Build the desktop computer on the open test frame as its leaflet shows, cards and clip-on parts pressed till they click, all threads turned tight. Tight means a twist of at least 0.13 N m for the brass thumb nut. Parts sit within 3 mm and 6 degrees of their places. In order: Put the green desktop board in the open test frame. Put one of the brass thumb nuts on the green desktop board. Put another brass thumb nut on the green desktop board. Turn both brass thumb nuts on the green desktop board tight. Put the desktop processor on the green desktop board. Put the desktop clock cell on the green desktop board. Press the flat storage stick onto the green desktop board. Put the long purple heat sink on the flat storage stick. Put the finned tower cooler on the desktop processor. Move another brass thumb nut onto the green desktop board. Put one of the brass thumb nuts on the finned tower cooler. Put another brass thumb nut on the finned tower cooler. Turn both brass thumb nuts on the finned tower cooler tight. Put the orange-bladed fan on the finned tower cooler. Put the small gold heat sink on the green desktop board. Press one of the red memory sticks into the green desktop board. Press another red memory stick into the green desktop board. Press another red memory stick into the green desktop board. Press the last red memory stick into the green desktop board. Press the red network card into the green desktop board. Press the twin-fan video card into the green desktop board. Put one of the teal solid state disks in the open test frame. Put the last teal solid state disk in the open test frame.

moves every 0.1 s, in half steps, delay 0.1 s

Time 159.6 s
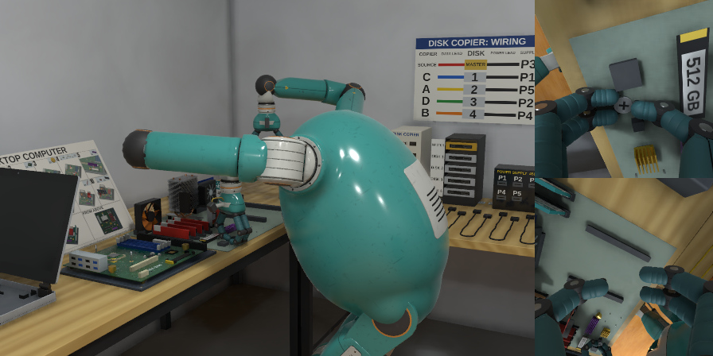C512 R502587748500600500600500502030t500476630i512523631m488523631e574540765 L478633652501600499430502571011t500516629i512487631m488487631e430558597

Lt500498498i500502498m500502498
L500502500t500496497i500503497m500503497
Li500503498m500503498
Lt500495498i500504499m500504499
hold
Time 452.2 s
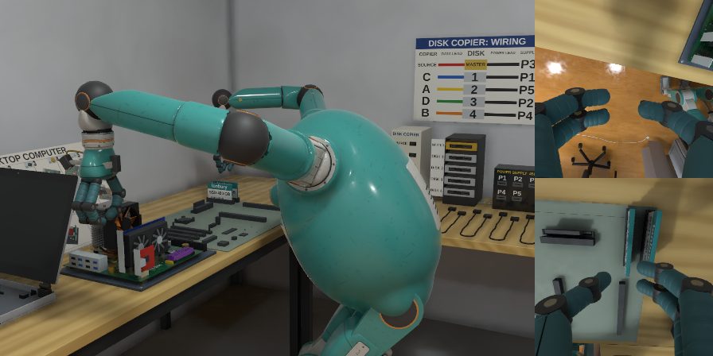C512 R465601771500600500541500591028t500477645i512522647m488521647e539541770 L423584530500600501533499595027t500523629i512479630m488478630e492540504

R510538550501512502500
R504516522500506500500
hold
hold
hold
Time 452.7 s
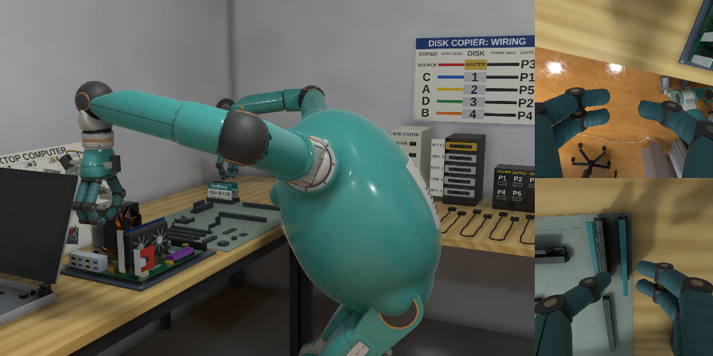C512 R467608779499600500548500588028t500477645i512522647m488521647e541542771 L423584530500600501533499595027t500523629i512479630m488478630e492540504

R480508510502500499500t500505500i500495500m500495500
R463518520501502497500
R466530517i500495500
R482532509t500507498i500494498m500494498
R495522504t500501500i500499500m500499500
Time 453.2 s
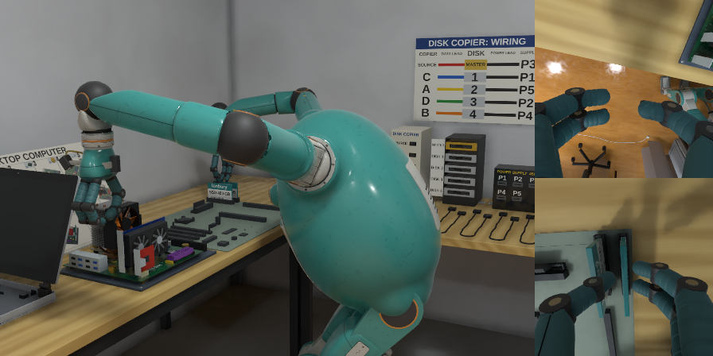C512 R461612783501600501549499587018t500482645i512517646m488517647e534543771 L423584530500600501533499595027t500523629i512479630m488478630e492540504

hold
Rm500502501
hold
Rt500503500i500496500m500496500
Rt500504500m500495500
Rt500504500i500495500m500495500
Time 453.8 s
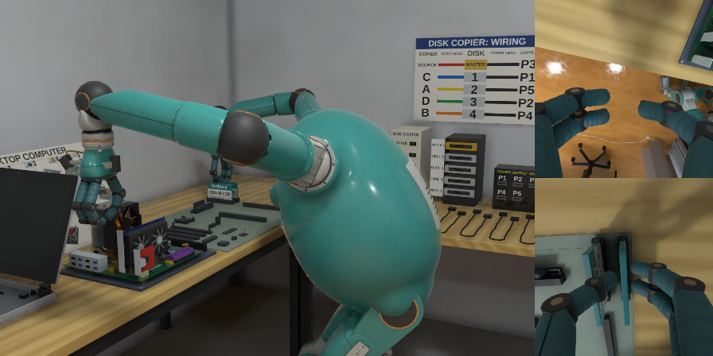C512 R461614783500600501549499587013t500485645i512515646m488514647e533544771 L423584530500600501533499595027t500523629i512479630m488478630e492540504

Rt500504500i500495500m500495500
Rt500504500i500495500m500495500
Rt500504500i500495500m500495500
Rt500503499i500497499m500497499
Rt500512494i500491496m500491495
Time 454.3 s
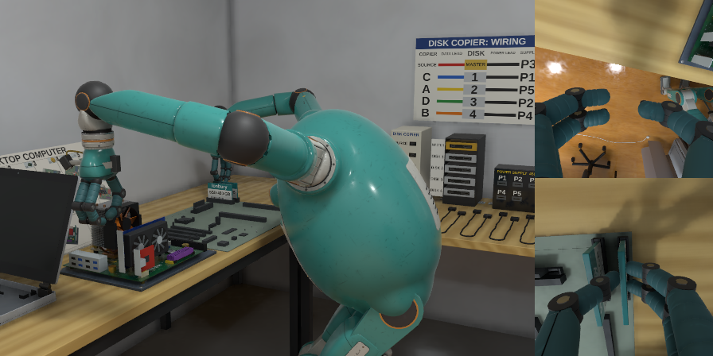C512 R461614783500600501549499587004t500488646i512509647m488509647e533544771 L423584530500600501533499595027t500523629i512479630m488478630e492540504

Rt500520489i500485492m500485492
Rt500522487i500484491m500483491
R497498499t500522488i500483492m500482492
R497490499
R500478500t500521489
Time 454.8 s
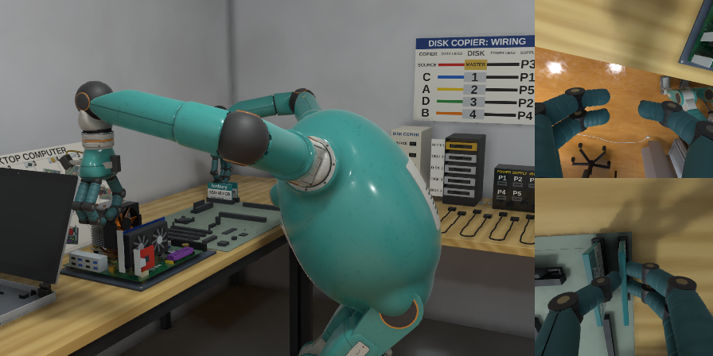C512 R461614783501600501549499587001t500490645i512508646m488508646e533544771 L423584530500600501533499595027t500523629i512479630m488478630e492540504

R500468500
R500458500
R500440500
R500424496
R492424469
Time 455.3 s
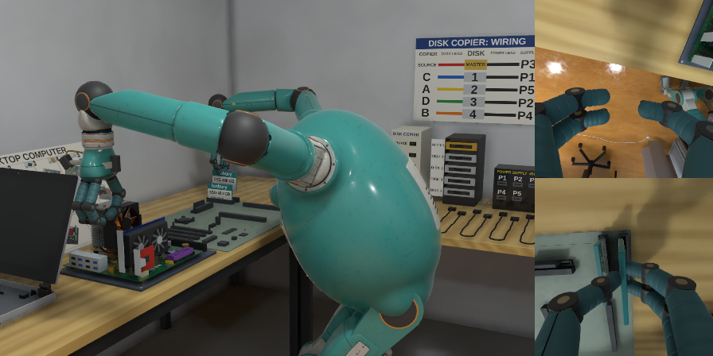C512 R461600782500600501549499587001t500490645i512508646m488508647e534542771 L423584530500600501533499595027t500523629i512479630m488478630e492540504

R480436437
R470462409501498497500
R465486396e461492493
R463498390e452490490
R463498390500500500500
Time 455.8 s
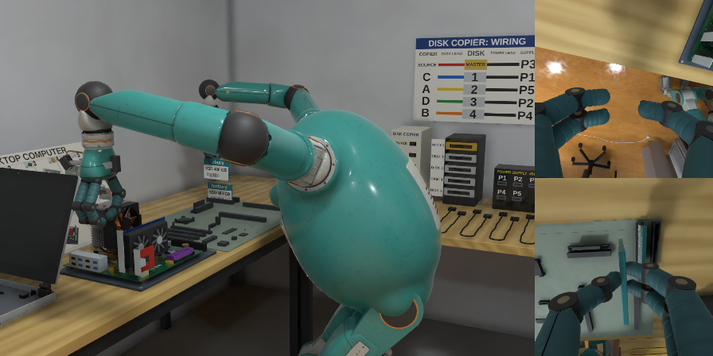C512 R454591762501600502548498588001t500490645i512508646m488508647e528541770 L423584530500600501533499595027t500523629i512479630m488478630e492540504

R465500389
R465500391500500500500
R465500391
R465500391e424492469
R465500389499500498500e422492463
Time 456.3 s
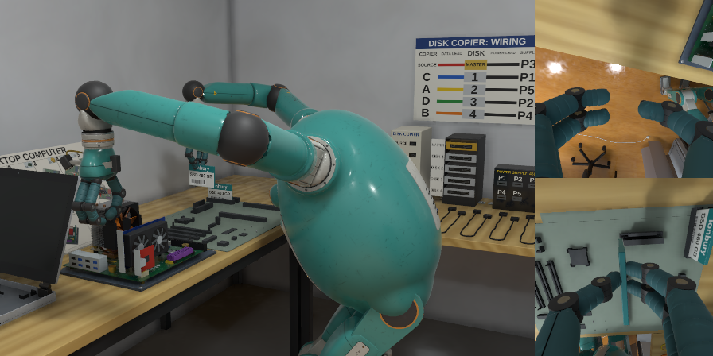C512 R443591729501600502548497588001t500490645i512508646m488508647e507539764 L423584530500600501533499595027t500523629i512479630m488478630e492540504

R465498389e419492456
R464498392500500500500e424492452
R464500392
R465500391500500500500
R465500389
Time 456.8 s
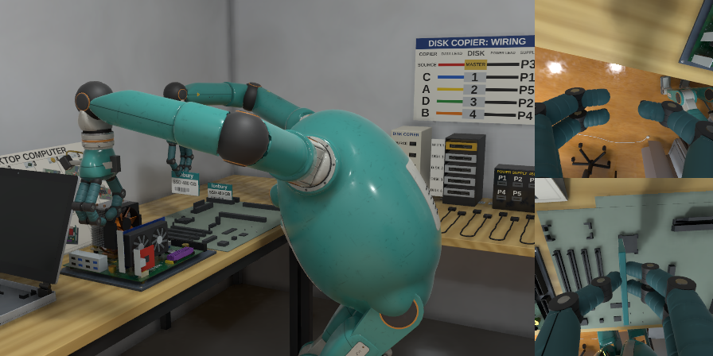C512 R434591702502600503548497588001t500490645i512508646m488508647e490538753 L423584530500600501533499595027t500523629i512479630m488478630e492540504

R463504390
R464510392500498500500e434496416
R465518391
R466526393
R466538399
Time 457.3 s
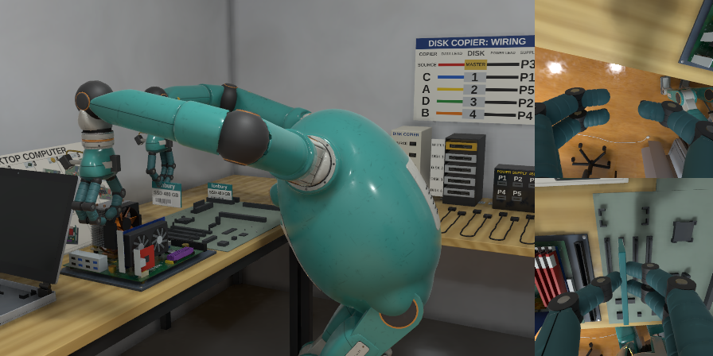C512 R425593673502600503547496588001t500490645i512508646m488508647e472537731 L423584530500600501533499595027t500523629i512479630m488478630e492540504

R468544405500500500500
R476550426
R484550453501500502500
R492530479
R498510494
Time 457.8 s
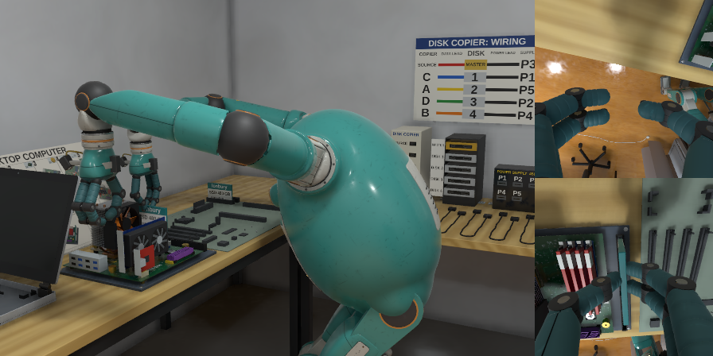C512 R418606653502600504547495588001t500490645i512508646m488508647e462544711 L423584530500600501533499595027t500523629i512479630m488478630e492540504

hold
hold
hold
R501500502499500498500
R501502502
R501504502497502499500
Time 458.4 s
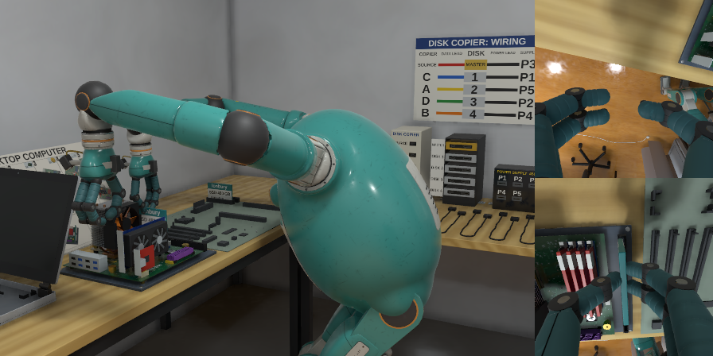C512 R418606653503600504548495588001t500490645i512508646m488508647e461545711 L423584530500600501533499595027t500523629i512479630m488478630e492540504

R501504502
R500506500500500500500
R500510500
R500512500
R500512500
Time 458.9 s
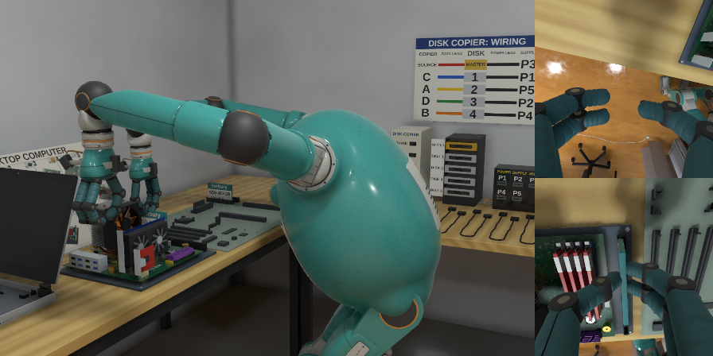C512 R418608654503600503548496588001t500490645i512508646m488508647e461546711 L423584530500600501533499595027t500523629i512479630m488478630e492540504

R500510500
R500512500
R499512498
R500512500
R500510500t500520489m500482490
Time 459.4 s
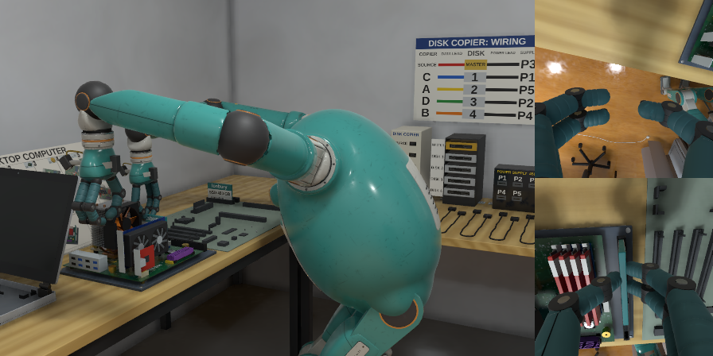C512 R418611653503600503548496588001t500490645i512508646m488508647e461548711 L423584530500600501533499595027t500523629i512479630m488478630e492540504

R500510500
R499510498
R500508500
hold
R498502501
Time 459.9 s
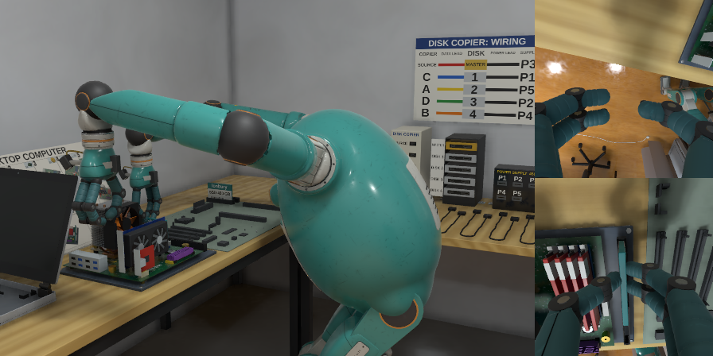C512 R419613654503600503548496588001t500490645i512508646m488508646e461549711 L424584530500600501533499595027t500523629i512479630m488478630e492540504

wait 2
Rt500516493i500487494m500486494
R500500500t500505498i500495498m500495498
R500498500t500499500i500501500m500501500
R500496500t500498500i500502500m500502500
R500482500t500497500i500503500m500503500
R503468507t500497500i500504500m500504500
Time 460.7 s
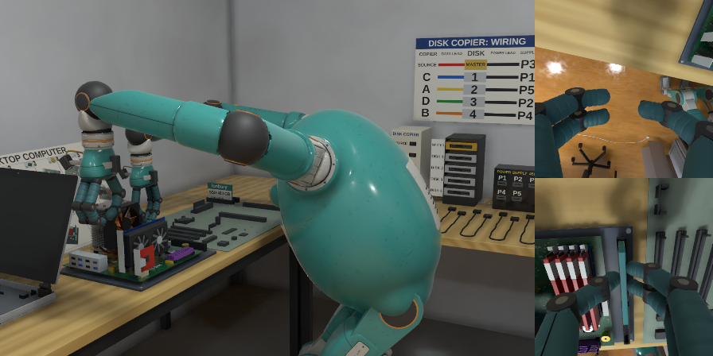C512 R418613654503600503548496588006t500487645i512511647m488510647e461549711 L423584530500600501533499595027t500523629i512479630m488478630e492540504

R512466538t500495500i500505500m500505500
R525476572t500497500e525476567
R537486597t500498500i500503500m500503500
R542494610
R544498616498500501500
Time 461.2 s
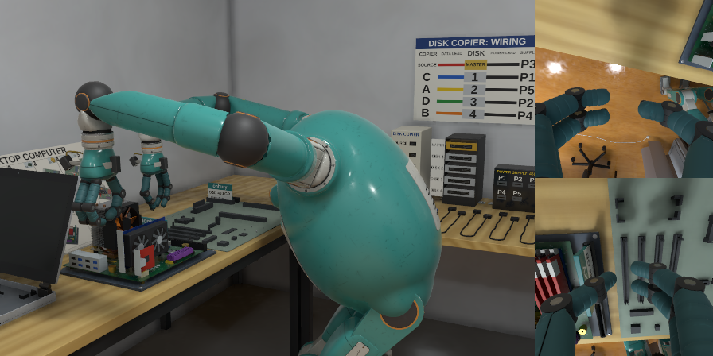C512 R425606673502600503548496588016t500483645i512516647m488516647e469544730 L423584530500600501533499595027t500523629i512479630m488478630e492540504

R542502617
R542502617
R542500617e580496581
R544500616500500500500e585492573
R544502616e589494565
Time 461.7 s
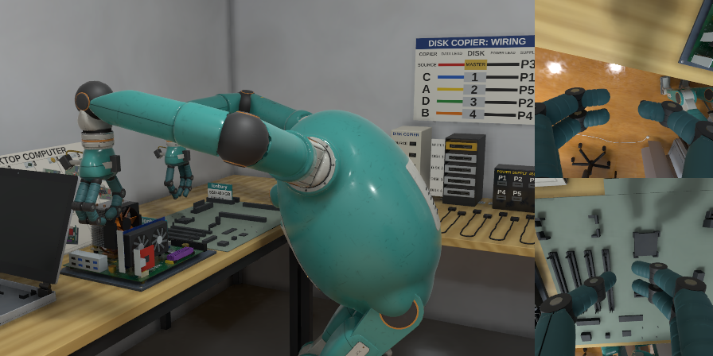C512 R436606701502600502548497588017t500483645i512516647m488516647e485544751 L423584530500600501533499595027t500523629i512479630m488478630e492540504

R542502617
R541500615500500500500
R543500614
R544500616500500500500
R542502617
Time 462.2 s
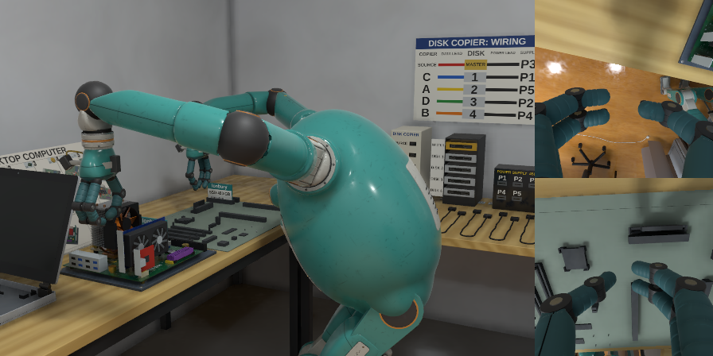C512 R448606733501600501548498588017t500483645i512516647m488516647e510543766 L423584530500600501533499595027t500523629i512479630m488478630e492540504

R541502615500500500500
R542500617
R541500615500500500500
R536500600
R529500577500500500500
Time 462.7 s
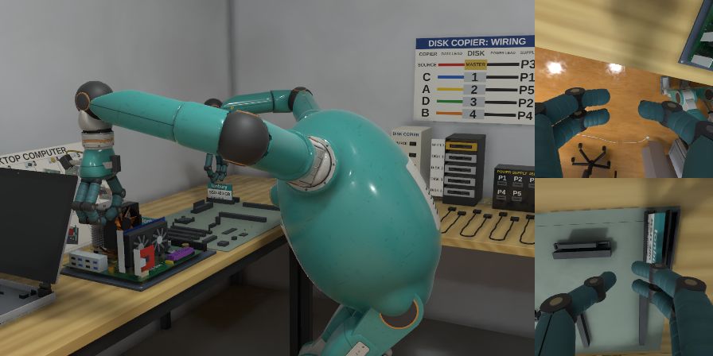C512 R460607766501600501548499588017t500483645i512516647m488516647e533542771 L423584530500600501533499595027t500523629i512479630m488478630e492540504

R516500543
hold
hold
R500500500
R496502501
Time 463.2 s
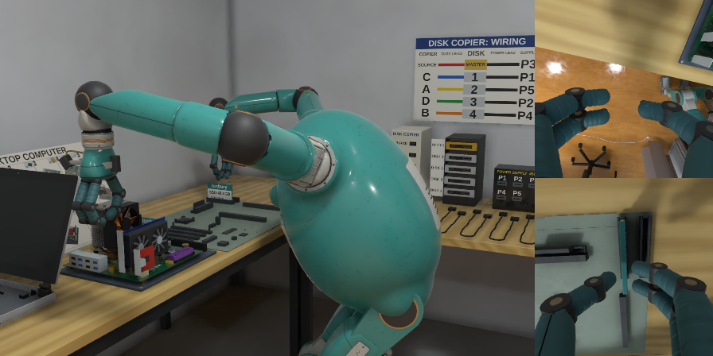C512 R462607772501600501548499588017t500483645i512516647m488516647e536542771 L423584530500600501533499595027t500523629i512479630m488478630e492540504

R481512512
R465522520500502500500
R470534516
R484538508
R494526502
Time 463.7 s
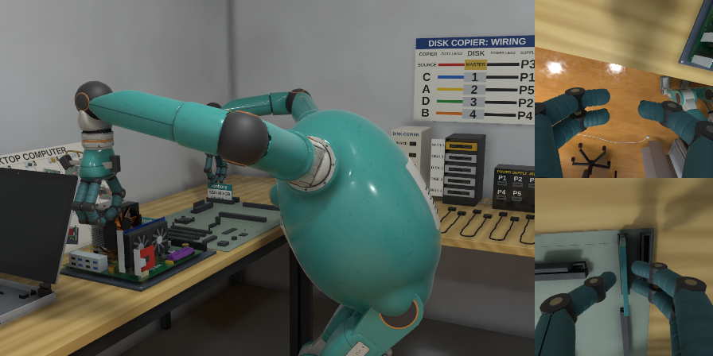C512 R456612775501600500549499587017t500483645i512516647m488516647e530544771 L423584530500600501533499595027t500523629i512479630m488478630e492540504

hold
hold
hold
Rt500504500i500496500m500496500
Ri500495500m500495500
Rt500504500i500495500m500495500
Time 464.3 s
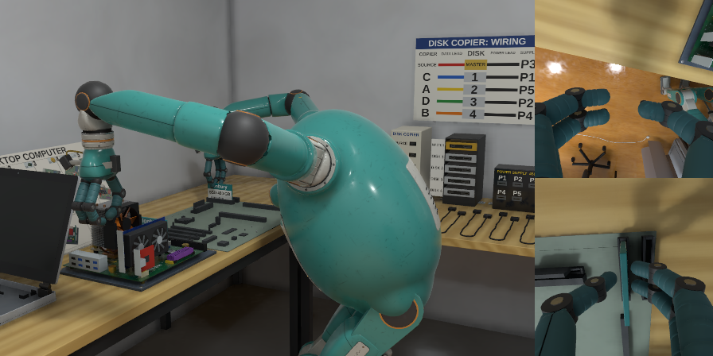C512 R456614775501600501549499587013t500485645i512515647m488515647e529545771 L423584530500600501533499595027t500523629i512479630m488478630e492540504

Rt500504500i500495500m500495500
Rt500504500i500495500m500495500
Rt500504500i500495500m500494500
Rt500504498i500497498m500496498
Rt500512494i500491495m500491495
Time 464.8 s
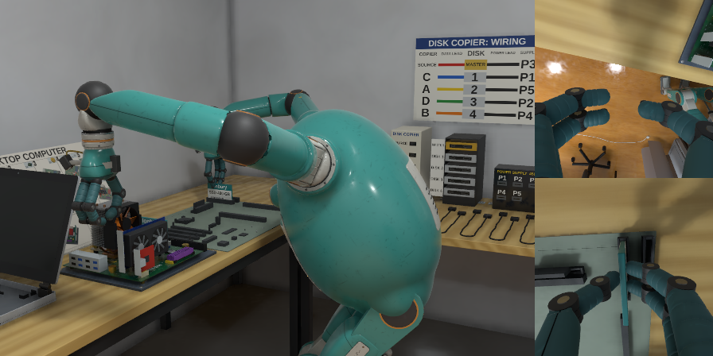C512 R456614775501600501549499587004t500488646i512509647m488509647e529545771 L423584530500600501533499595027t500523629i512479630m488478630e492540504

Rt500520489i500485492m500485492
Rt500522488i500484492m500483491
R500498500
R500490500m500483492
R500480500i500484493
